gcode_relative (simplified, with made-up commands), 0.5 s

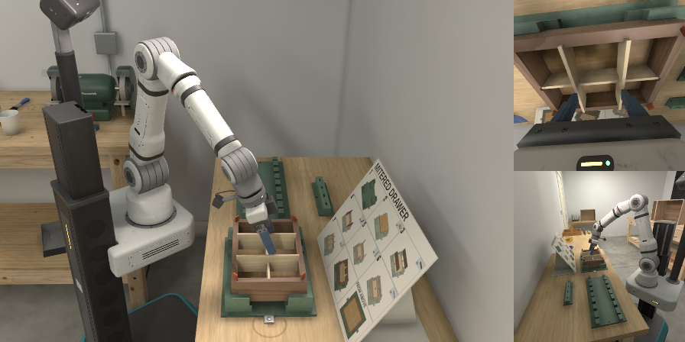R 154 -492 959, 27 -21 -94, 61 80 0, 80. Camera -509 -1266 1717, 55 68 -48, 78 -62 1

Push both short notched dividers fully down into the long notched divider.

G91 G1 X0.4 Y0.6 Z-11.9
